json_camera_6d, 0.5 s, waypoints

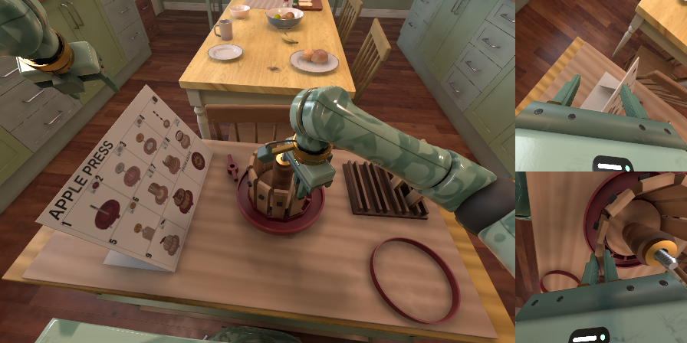R 97 41 492, 0 62 78, -37 -73 58, 11. L -366 -184 480, -18 8 98, 95 -25 19, 72. Base. Head 7 52. Camera 597, 0 -62 -78
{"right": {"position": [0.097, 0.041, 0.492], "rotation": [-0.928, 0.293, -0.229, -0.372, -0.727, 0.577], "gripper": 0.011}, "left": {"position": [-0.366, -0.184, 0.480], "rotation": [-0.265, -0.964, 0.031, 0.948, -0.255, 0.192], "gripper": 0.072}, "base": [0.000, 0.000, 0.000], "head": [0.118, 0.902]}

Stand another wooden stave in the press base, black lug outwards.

{"right": {"position": [0.097, 0.054, 0.508], "rotation": [-0.928, 0.292, -0.229, -0.371, -0.727, 0.577], "gripper": 0.000}, "left": {"position": [-0.365, -0.184, 0.480], "rotation": [-0.265, -0.964, 0.031, 0.948, -0.254, 0.192], "gripper": 0.072}, "base": [0.000, 0.000, 0.000], "head": [0.118, 0.902]}
